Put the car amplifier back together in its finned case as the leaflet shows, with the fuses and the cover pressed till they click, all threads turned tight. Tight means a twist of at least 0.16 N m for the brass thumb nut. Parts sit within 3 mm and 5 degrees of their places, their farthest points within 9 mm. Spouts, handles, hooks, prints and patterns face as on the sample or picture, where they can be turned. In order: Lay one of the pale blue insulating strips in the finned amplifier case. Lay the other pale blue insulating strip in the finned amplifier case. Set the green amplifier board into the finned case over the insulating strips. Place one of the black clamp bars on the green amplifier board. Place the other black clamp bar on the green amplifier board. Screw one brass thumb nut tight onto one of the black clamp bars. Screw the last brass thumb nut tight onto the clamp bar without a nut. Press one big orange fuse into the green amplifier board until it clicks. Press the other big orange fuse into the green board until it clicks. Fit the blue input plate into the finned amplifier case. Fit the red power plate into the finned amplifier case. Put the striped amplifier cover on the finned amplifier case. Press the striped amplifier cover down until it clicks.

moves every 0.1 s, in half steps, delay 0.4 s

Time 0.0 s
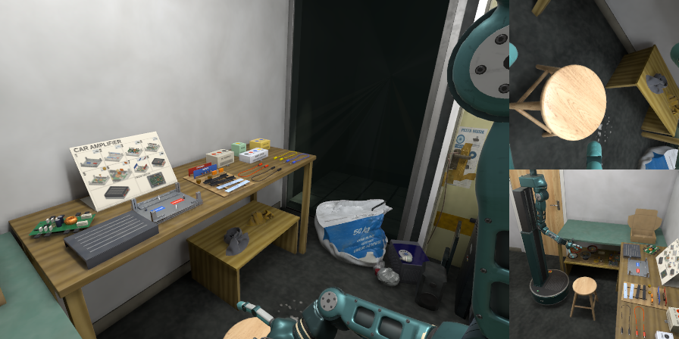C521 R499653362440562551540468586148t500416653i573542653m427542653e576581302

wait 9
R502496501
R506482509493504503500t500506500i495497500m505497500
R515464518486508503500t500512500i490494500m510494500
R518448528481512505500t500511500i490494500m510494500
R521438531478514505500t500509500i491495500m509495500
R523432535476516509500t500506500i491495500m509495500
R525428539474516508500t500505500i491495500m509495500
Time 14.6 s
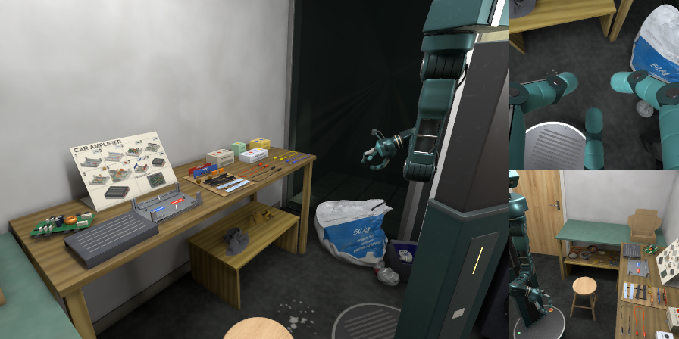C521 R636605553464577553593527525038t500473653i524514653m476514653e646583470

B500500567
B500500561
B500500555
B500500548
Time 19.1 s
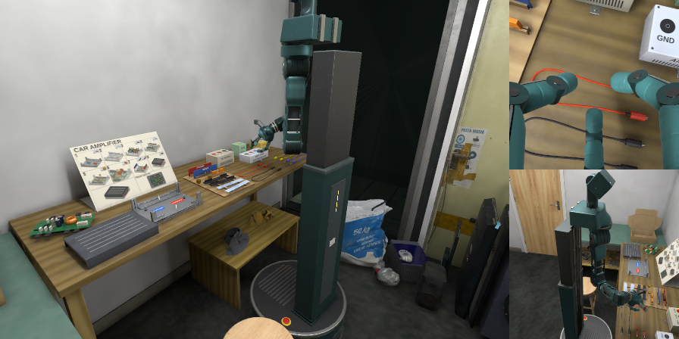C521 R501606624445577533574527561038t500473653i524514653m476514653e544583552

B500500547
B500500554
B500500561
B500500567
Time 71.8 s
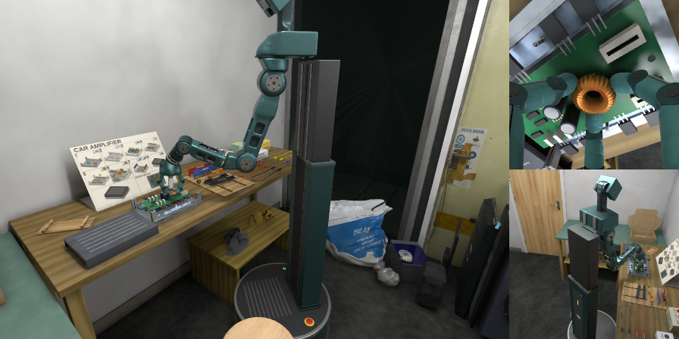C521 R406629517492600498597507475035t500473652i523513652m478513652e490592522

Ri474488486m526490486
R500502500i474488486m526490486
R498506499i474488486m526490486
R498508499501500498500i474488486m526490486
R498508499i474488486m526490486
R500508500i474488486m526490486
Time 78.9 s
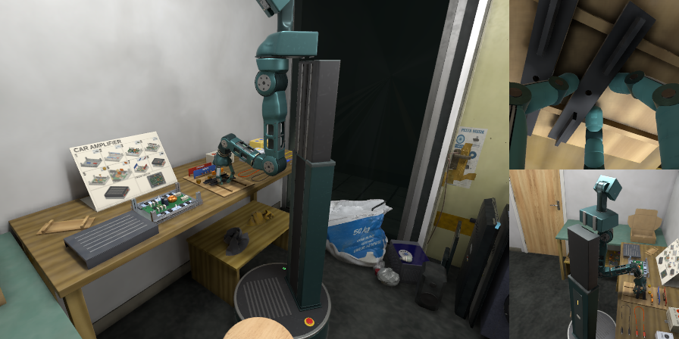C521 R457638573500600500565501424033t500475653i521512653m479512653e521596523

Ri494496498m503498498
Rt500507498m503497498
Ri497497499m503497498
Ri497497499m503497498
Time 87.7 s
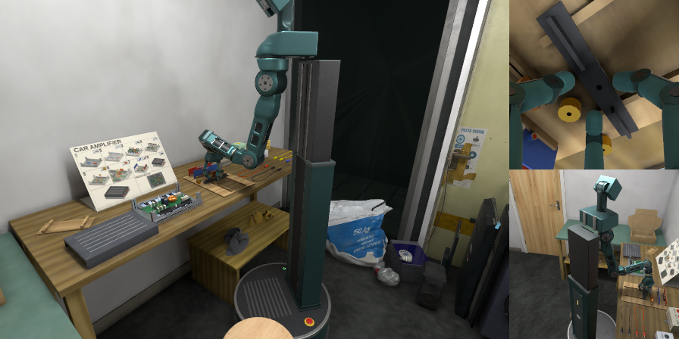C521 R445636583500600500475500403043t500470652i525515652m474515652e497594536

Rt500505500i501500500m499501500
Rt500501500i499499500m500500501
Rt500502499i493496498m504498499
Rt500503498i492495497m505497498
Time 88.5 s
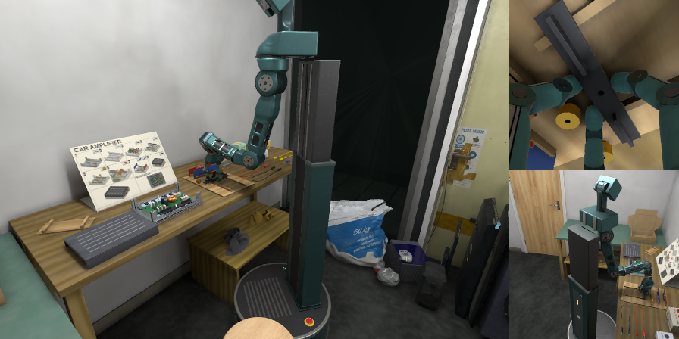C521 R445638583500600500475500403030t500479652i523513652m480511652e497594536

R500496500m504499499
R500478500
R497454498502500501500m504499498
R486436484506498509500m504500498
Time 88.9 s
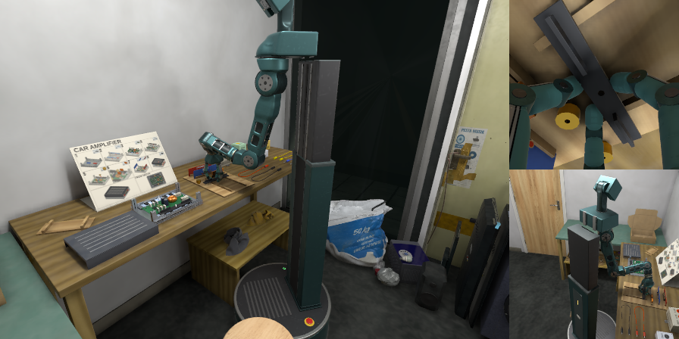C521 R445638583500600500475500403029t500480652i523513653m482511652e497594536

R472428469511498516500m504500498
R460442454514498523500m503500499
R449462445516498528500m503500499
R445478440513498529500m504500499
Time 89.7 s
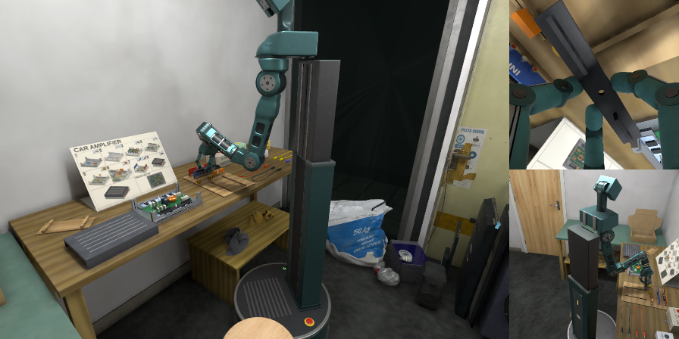C521 R434620573480597512475507403029t500480652i523513653m482510651e498594532

R424500425492494505500m504501499
R426500429493494500500m504501499
R430500434493494493500m504501499
R435500441491496480500m504501499
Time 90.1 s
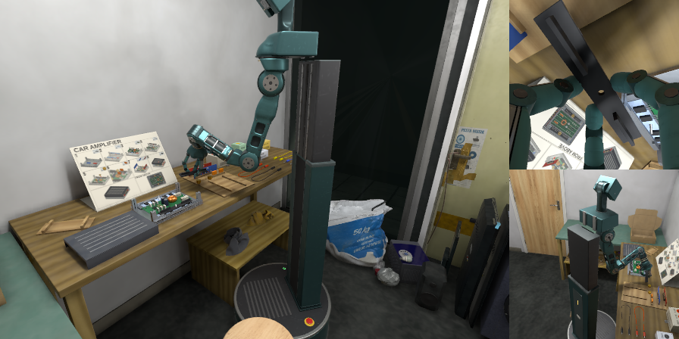C521 R419619558469594511478504403029t500480652i523513653m482510652e494594529

R439500446490496470500m504501499
R441500447490498466500m504501499
R443502448492498467500m504501499
R455504458496500472500m504501499
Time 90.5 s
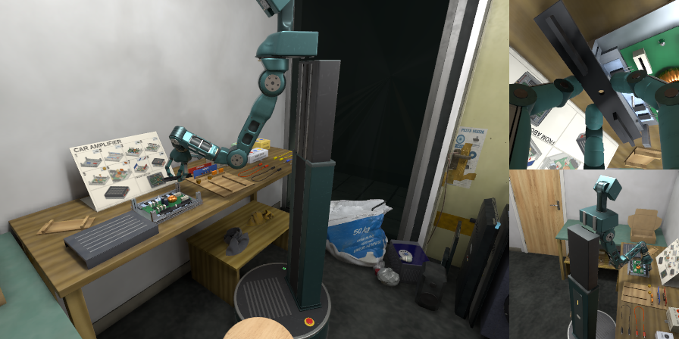C521 R403619542472596505482500402029t500480652i523513653m482510652e480589525

R469504470499500478500m504501499
R477508476500500488500m504501499
R480512479m504501499
R489510487m504501499
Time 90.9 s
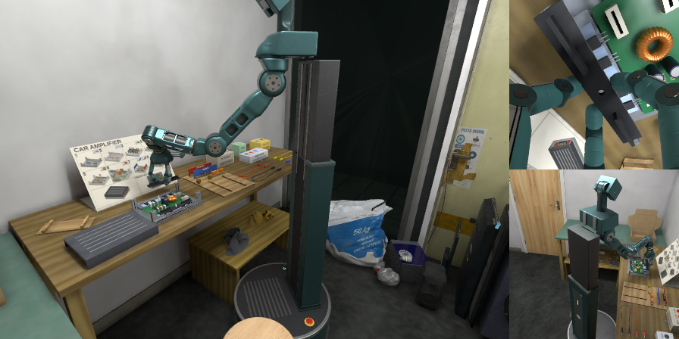C521 R390620530499600499482499402029t500480652i523513653m482510652e454569519

R496504495m504501499
Rm504501499
Rm504501499
Rm504501499
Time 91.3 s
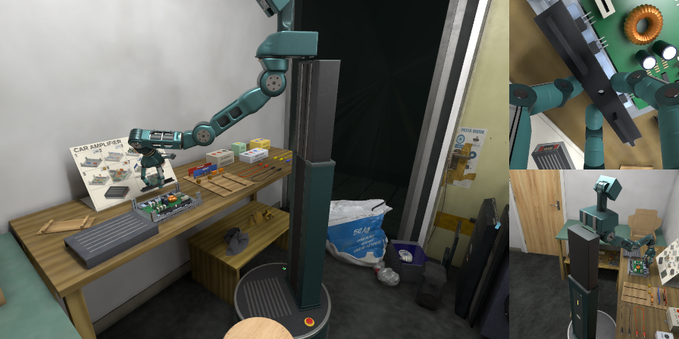C521 R386621525504600499482500402029t500480652i523513653m482510652e446560517

R502510501498500499500m504501499e499512502
R500526500m504501499e499528502
R500536500m504501499e500540500
R500536500m504501499e500540500
R500528500m504501499e500530500
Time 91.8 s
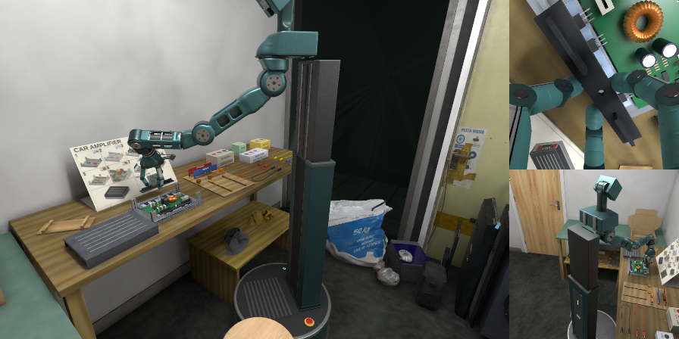C521 R386622525504600499482500402029t500480652i523513653m482510652e446561517

Rm504501499
Rm504501499
Rm504501499
Rm504501499
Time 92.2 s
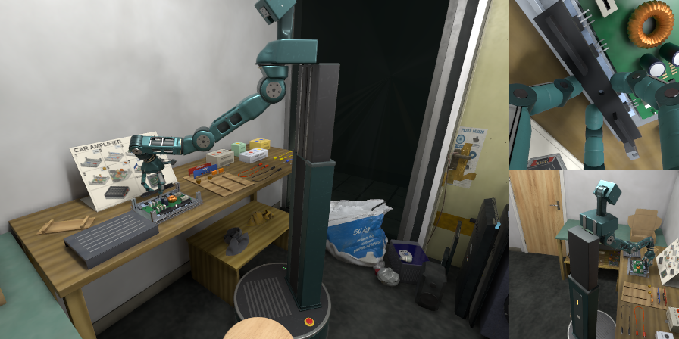C521 R386630525504600499482499402029t500480652i523513653m482510652e446569517

Rm504501499
R500502500m504501499
R501506498m504501499
R502510497499500502500m504501499
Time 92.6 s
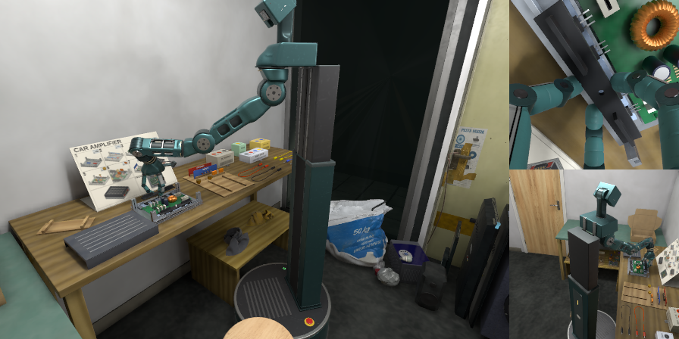C521 R386630525504600499482499402029t500480652i523513653m482510652e446569517

R502510497m504501499
R499506497m504501499
R498504499m504501499
R498504499m504501499
R500506500m504501499
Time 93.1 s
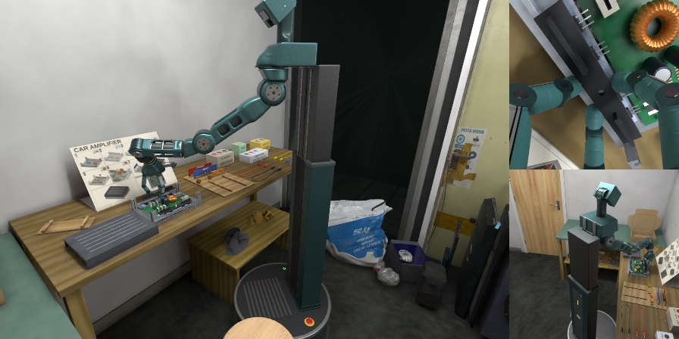C521 R387632525503600498483499402029t500480652i523513653m482510652e447570517

R500506500m504501499
R500504500m504501499
R500502500m504501499
Rm504501499
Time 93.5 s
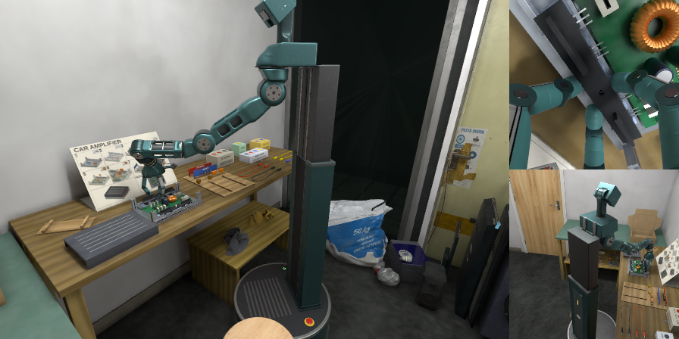C521 R386633525503600498482499402029t500480652i523513653m482510652e447569517

Rm504501499
Rm504501499
R500502500m504501499
R500506500t500501499i495497498m502501499
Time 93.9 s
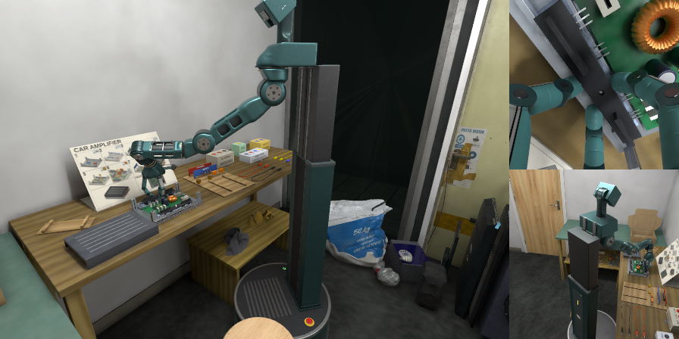C521 R386634525503600498482499402029t500480652i523513653m482510652e446569517

R500506500t500501500i498499500m501500500
R500504500t500499500i501500500m499500500
R500502500t500498500i501501500m499501500
Rt500498500i501501500m498501500
Rt500497500i502501500m497501500
Rt500492500i504503499m494503500
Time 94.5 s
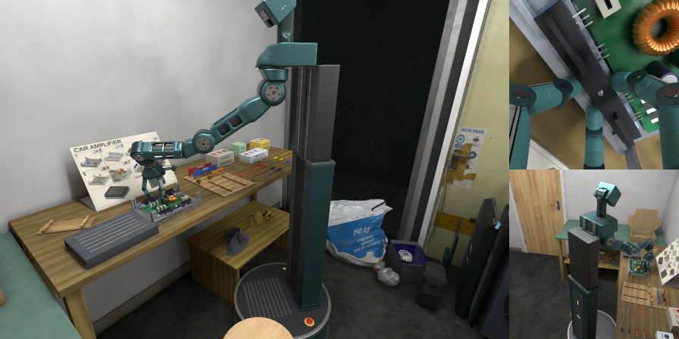C521 R386635525503600498482499402030t500479652i524514653m481511652e446569517

Rt500491500i503502499m494503500
Rt500494500i501500499
Rm497502500
Rt500497500i501501500m495503500
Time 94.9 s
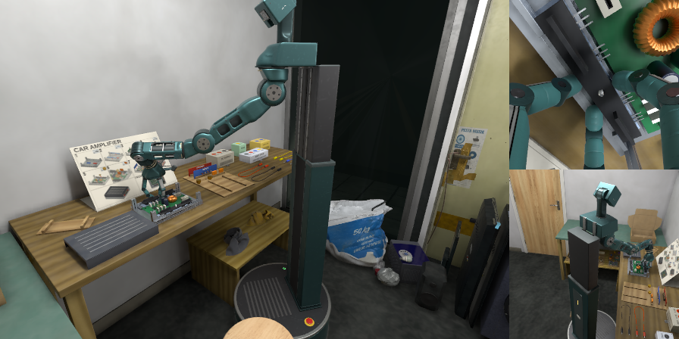C521 R386635525503600498482499402034t500477652i525515653m480512652e446569517

Rm495503501
hold
Rm497502501
hold
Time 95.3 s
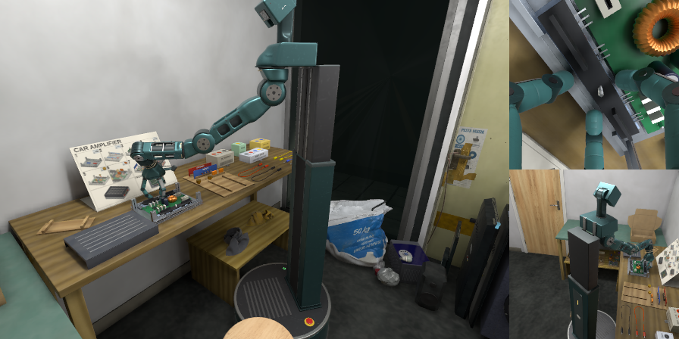C521 R386635525503600498482499402045t500469652i528516652m475515652e446569517

hold
R500478500
R499456502t500502500i498499500m501500500
R503450507501496503500t500505500i496498500m504498500
R512456512502494508500m505497500
R517468518501492517500t500505500i496498500m504497500
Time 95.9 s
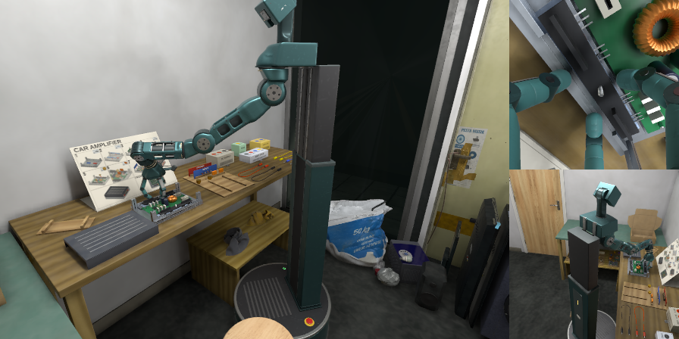C521 R387634525503600498482499402051t500466652i529517652m470517652e447569517

R520476524502492527500t500505500i496498500m505497500
R528482531505492531500t500501500i499500500m501499500
R535484538506492532500t500503499i495497498m506497498
R537488544509490531500t500501500i499499500m502499500
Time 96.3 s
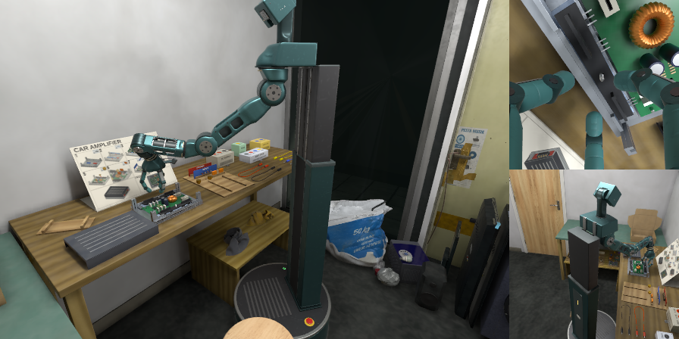C521 R387625526500600499485499401044t500471652i526515652m473516653e450573517

R539492547511488528500t500502499i498499499m503498499
R547494562514484516500t500503499i496498499m504498499
R556494577515480502500t500500501i500500501m500500501
R562498583517478496500t500501500i499499500m502499499
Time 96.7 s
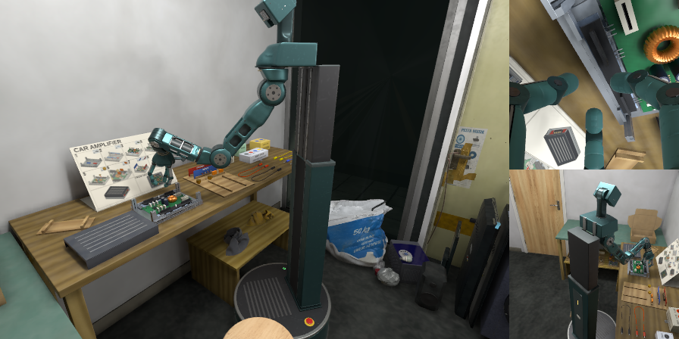C521 R392621533478598501491499400036t500474652i523513652m477513652e465588521

R562500583517478492500t500498501i502501501m498501501
R553502570510482483500
R542502558501486475500
R532504550495488469500
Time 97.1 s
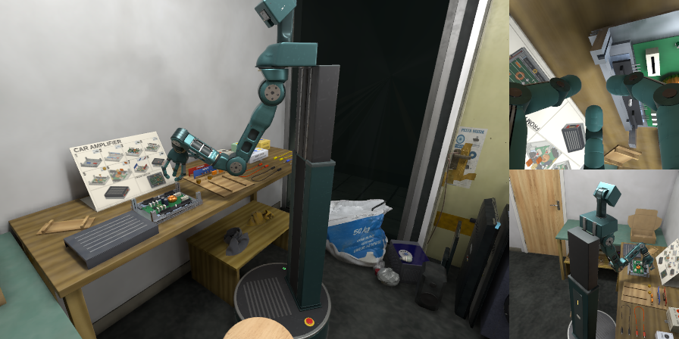C521 R402619546466594506503508400029t500477651i519511651m480511652e480598526

R530508547492488467500
R533514549491488469500
R535522550492490474500
R526532535495492485500
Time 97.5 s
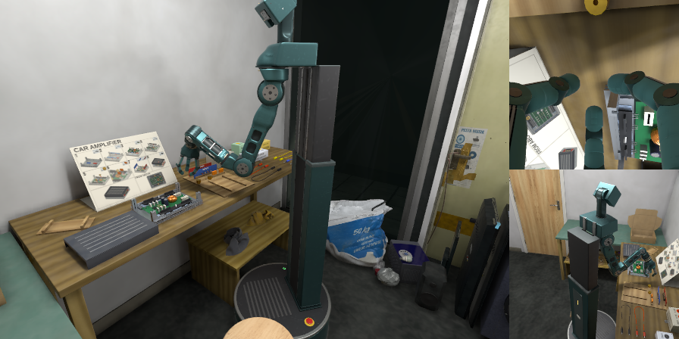C521 R414619562476597508519513403032t500475652i521512652m479512652e487600531

R512538515
R503526502
R499510497500500500500
R498500499
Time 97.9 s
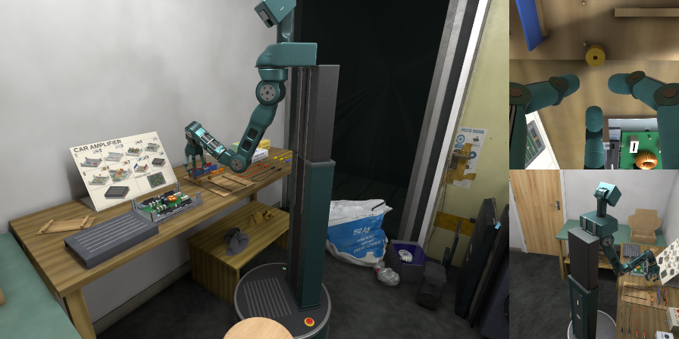C521 R422623573498600501529502404033t500475652i521512652m479512652e483598537

hold
hold
hold
R500514500
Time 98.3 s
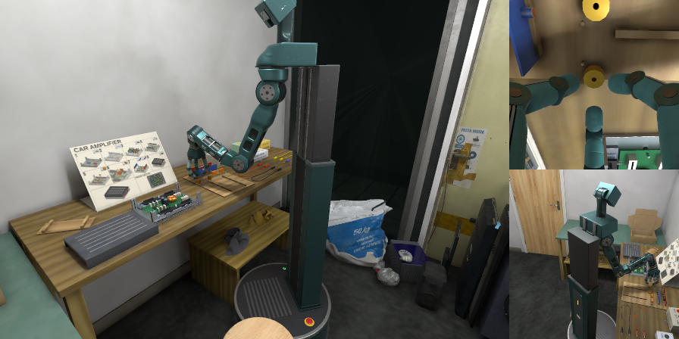C521 R424628574500600500531500405033t500475652i521512652m479512652e485599537

R500526500
R502530501
R502528501502500501500
R500524500
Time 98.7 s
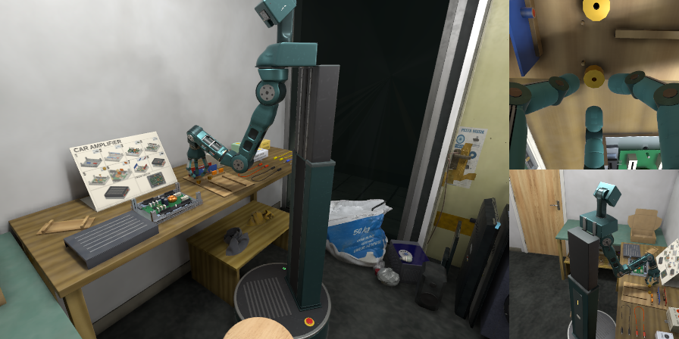C521 R424628574500600500531500405033t500475652i521512652m479512652e485599537

R501518498t500503500i498499500m502499500
R500512500t500505500i497498500m504498500
R500508500t500505500i496498500m504497500
Rt500505500i496498500m504497500
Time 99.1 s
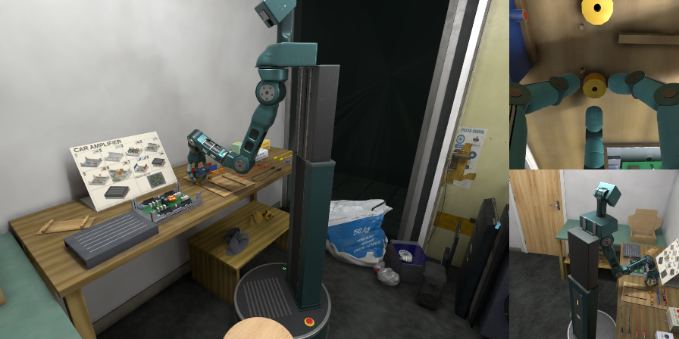C521 R424634575500600500531500405033t500475652i521512652m479512652e487600536

Rt500505500i496498500m504497500
Rt500501500i496498500m501500500
Rt500503498i497498498m504498497
Rt500506497i493496496m508495496
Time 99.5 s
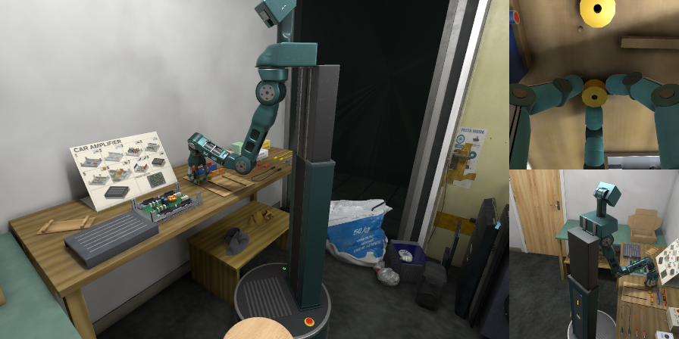C521 R424637575500600501531501405024t500480652i518510652m482510653e488600536

Rt500508496i491495495m510494495
Rt500506497i494496497m507496497
hold
R501496498m507496497
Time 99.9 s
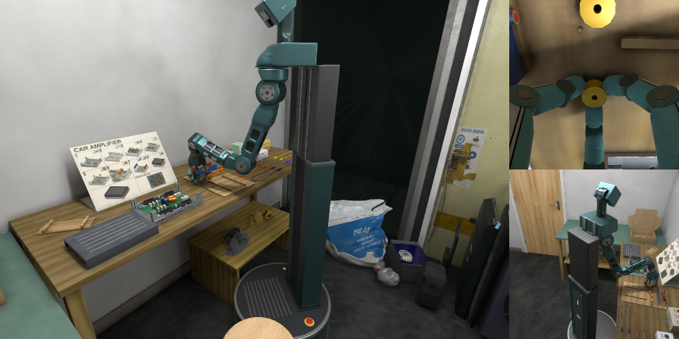C521 R424637575500600501531501405022t500481653i517510653m483510653e488600536

R501478498i493496497
R499456497500498500500
R493440489505490508500
R484436476508480517500
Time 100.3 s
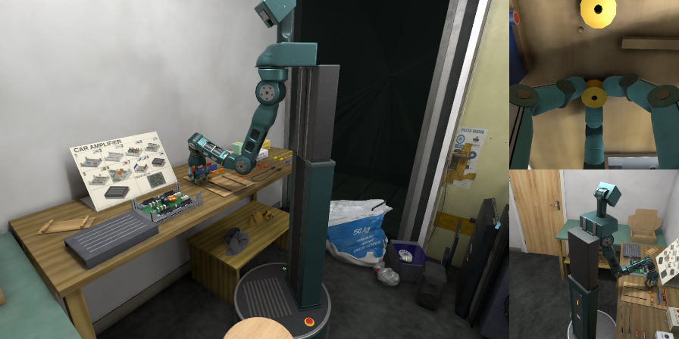C521 R424637575500600501531501405020t500482652i516509652m484509652e488600536

R476448459516472528500
R466460444519468538500t500507497i492495496m509495496
R456474431516462531500t500508497i491494495m510494495
R448484424514456520500m510494495
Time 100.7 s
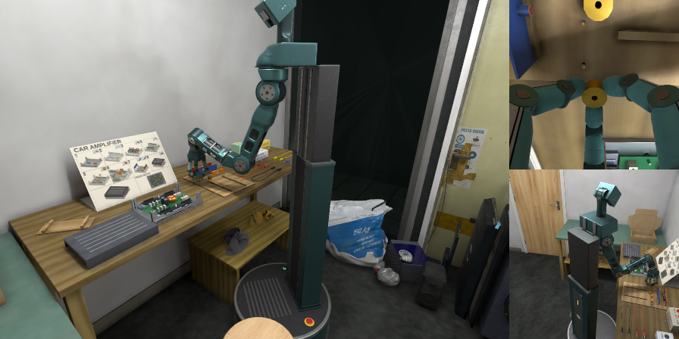C521 R423629574497600502534503406020t500482652i516509652m484509652e487600536

R441494417510450511500m510494495
R439500416510448504500
R438502417508450495500
R440502418506452487500
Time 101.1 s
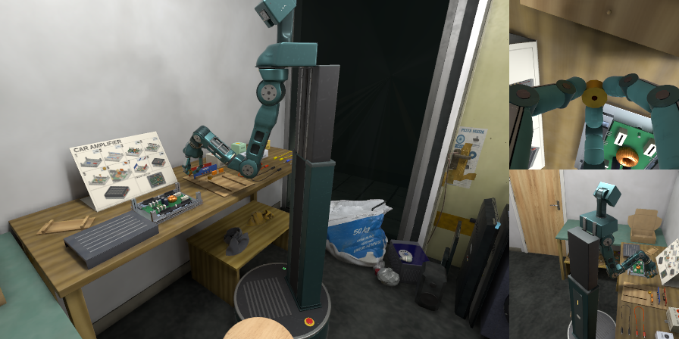C521 R415619562474596510553523418020t500482652i516509652m484509652e495603530

R443504425501458472500
R447508433499464460500
R452512440499470460500
R458520446500476469500
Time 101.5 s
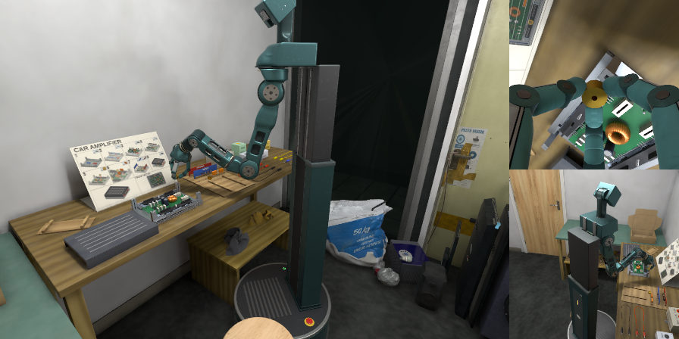C521 R402619544468594506578530445020t500482652i516509652m484509652e492602527

R474530465499486483500
R491534485499492494500
R499522497
R500508500
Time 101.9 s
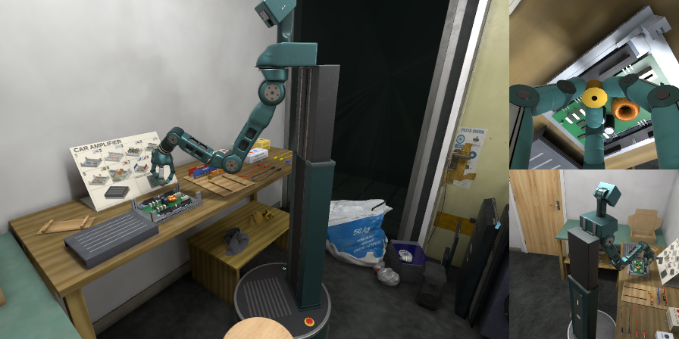C521 R391621528492600501595508470020t500482652i516509652m484509652e472593524

hold
hold
hold
R502504501
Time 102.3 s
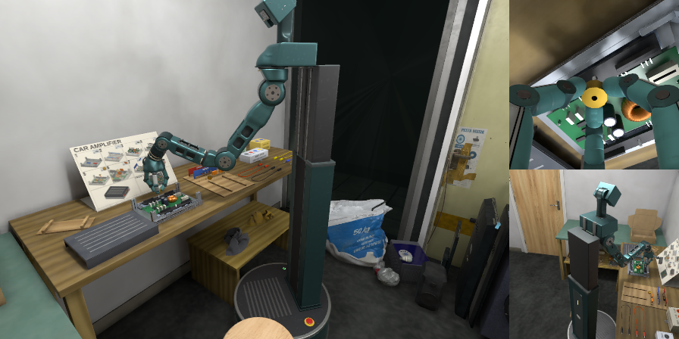C521 R388627524500600501598500478020t500482652i516509652m484509652e467590523

R502508501
R500508500
R500508500
R500510500
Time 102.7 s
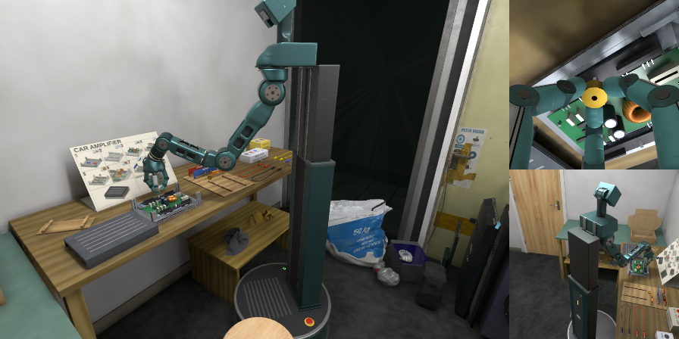C521 R388627524500600500597500478020t500482652i516509652m484509652e468590523

R500510500
R500508500
R500508500
R500506500
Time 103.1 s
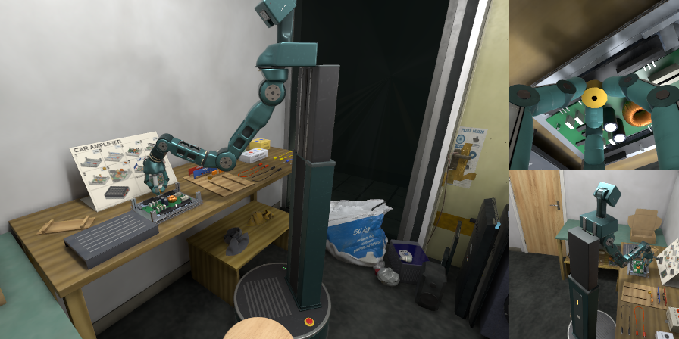C521 R388629524500600500597500478020t500482652i516509652m484509652e468591523

R500504500
hold
hold
R502500501498544499500
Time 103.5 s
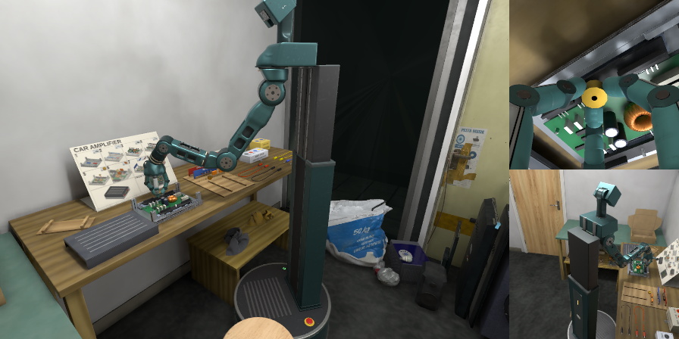C521 R388631524500600500597500478020t500482652i516509652m484509652e469591523

R502498501498588499500
R503498499500604500500
R503498499502604501500
R501498498501604498500
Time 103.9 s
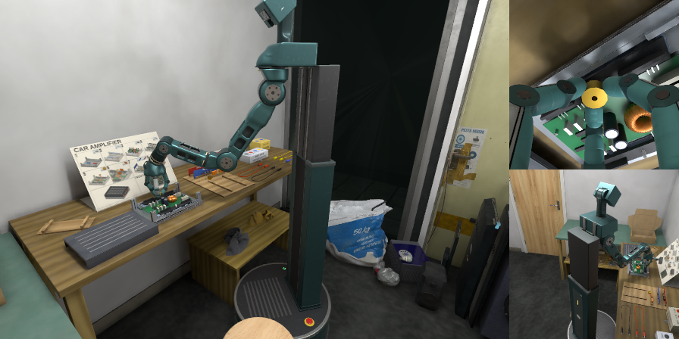C521 R388631524500600500597500474020t500482652i516509651m484509652e469591523

R500498500501604498500i492494496m510493495
R500498500500604500500i492494496m510493495
R500498500500598500500t500506497i494496497m507495496
R502498501500560500500t500502499i498498499m503498499
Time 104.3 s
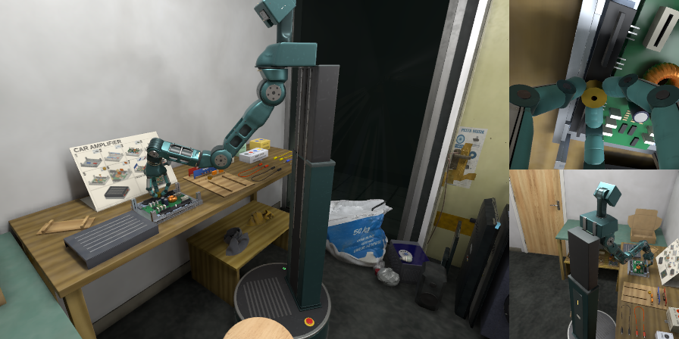C521 R388631524500600500551500414020t500482652i516509651m484509652e463587518

R502498501500522500500t500499500i501500500m499500500
Rt500498500
Rt500498500i501501500m499501500
hold
